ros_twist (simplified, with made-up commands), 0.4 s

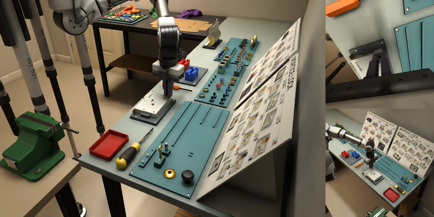R 633 27 46, 0 0 -100, 99 -10 0, 8. Camera 967 -723 529, -36 75 -56, 91 42 -2

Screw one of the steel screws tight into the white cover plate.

twist: {linear: {x: -0.001, y: 0.000, z: -0.007}, angular: {x: 0.00, y: 0.00, z: -1.65}}
gripper: {position: 0.000}
